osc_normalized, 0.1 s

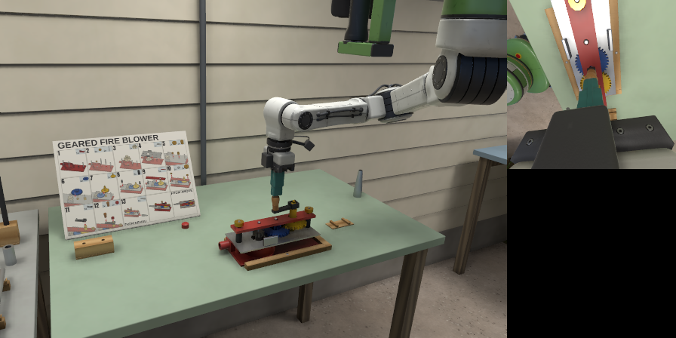R 708 191 181, 0 0 -100, 100 0 0, 0. Base. Camera -178 723 609, 84 -43 -33, -45 -89 4

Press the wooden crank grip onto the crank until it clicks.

[-0.005, -0.001, -0.010, 0.000, 0.000, 0.000, 1.00, 0.000, 0.000, 0.000]
